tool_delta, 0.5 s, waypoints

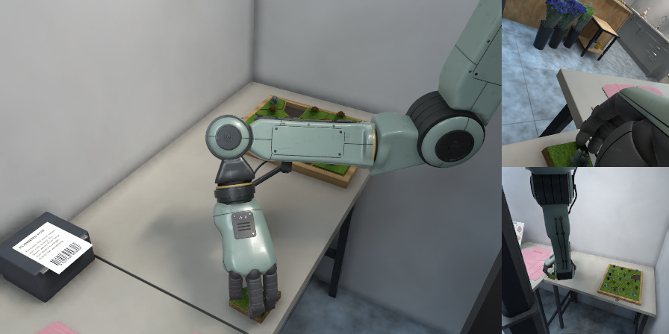R 18 632 506, 0 100 0, 22 0 -98, 40, tips 20 27 149, 31 85 150, 8 86 150, -14 49 80. Base. Camera 671, 1 59 80, 100 -2 0

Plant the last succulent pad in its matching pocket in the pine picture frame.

R500500502500500500487t500507500i500494500m500494500r500500500
